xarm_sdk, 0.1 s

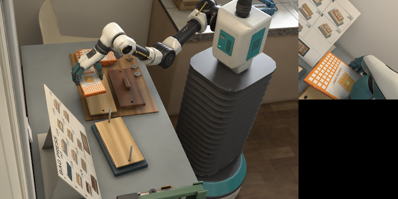R 713 -205 174, 0 0 -100, 96 -27 -1, 88, tips 16 -5 125, 20 98 125, 4 97 126, -13 97 122, -28 94 107. Base. Camera 1465 845 1251, -55 -51 -67, -75 65 12
arm.set_servo_cartesian([712.7, -204.8, 174.0, -179.7, -0.1, 74.2])
arm.set_gripper_position(776)
arm.move_thumb(15.5, -5.1, 124.8)
arm.move_index(20.4, 97.7, 125.4)
arm.move_middle(3.8, 97.5, 125.8)
arm.move_ring(-12.8, 97.5, 122.0)
arm.move_little(-27.5, 94.1, 107.4)
base.move(0.0, 0.0, 0.0)

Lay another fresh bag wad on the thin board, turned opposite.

arm.set_servo_cartesian([712.6, -203.7, 174.5, -179.7, 0.1, 74.3])
arm.set_gripper_position(647)
arm.move_thumb(15.5, 9.3, 126.8)
arm.move_index(21.1, 88.6, 127.3)
arm.move_middle(4.1, 91.0, 126.2)
arm.move_ring(-12.7, 95.0, 122.2)
arm.move_little(-27.5, 94.1, 107.5)
base.move(2.1, 25.2, 0.0)
